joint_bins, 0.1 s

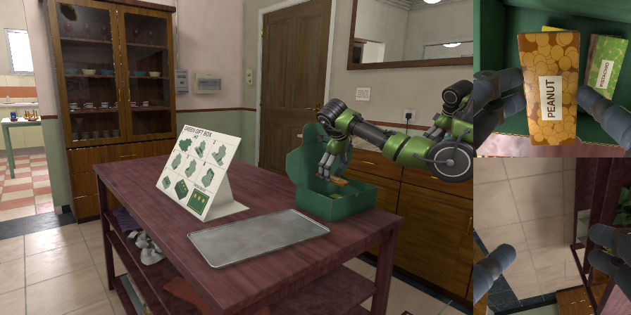R joints 0 -11 134 -31 -100 -96, 436 -251 200, 35 17 -92, -6 98 16, 60, tips 0 -39 145, 12 38 147, -12 38 146. L joints 9 6 104 42 -103 92, 527 214 130, 15 1 -99, 3 -100 0, 41, tips 0 28 145, 12 -31 147, -12 -28 146. Torso joints 694. Base. Camera -120 1032 431, 82 -53 -24, -54 -84 1

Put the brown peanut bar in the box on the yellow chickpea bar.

128 128 128 128 128 128 122 128 128 128 128 128 128 128 128 128 129 127 119 127 135 121 52 128 128 128 128 128 128 128 128 128 128 128 128 128
